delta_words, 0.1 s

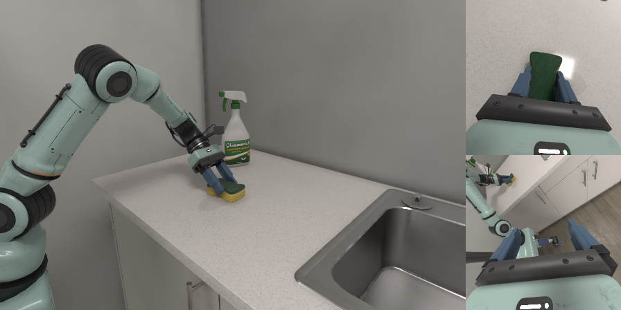R -396 90 60, 54 62 57, 45 36 -82, 94. L -24 317 702, 56 71 -44, -62 0 -79, 47. Camera 1255, 0 31 95, 100 1 0

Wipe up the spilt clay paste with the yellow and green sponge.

R right 0 L right 10 down 1 away 12 tipaway 0 close 1
